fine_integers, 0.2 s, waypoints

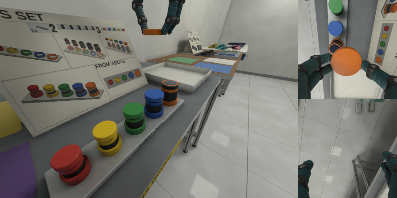R 412 -295 255, 1 0 -100, 0 100 0, 126, tips 0 -75 146, 12 74 147, -12 74 147. L 484 122 228, 7 -1 -100, 34 94 2, 52, tips 0 34 145, 12 -37 146, -12 -35 146. Base. Head 20 32. Camera 189 31 209, 80 29 -53, 34 -94 0
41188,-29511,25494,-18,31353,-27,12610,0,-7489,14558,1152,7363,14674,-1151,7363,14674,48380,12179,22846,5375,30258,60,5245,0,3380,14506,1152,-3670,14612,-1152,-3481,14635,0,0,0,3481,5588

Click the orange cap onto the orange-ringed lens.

41188,-29510,25487,-18,31354,-9,12610,0,-7487,14560,1152,7360,14675,-1152,7360,14675,49012,9448,19944,5710,30593,15,3747,0,2551,14335,1151,-3105,14575,-1151,-2789,14541,-25,11,0,3462,5581
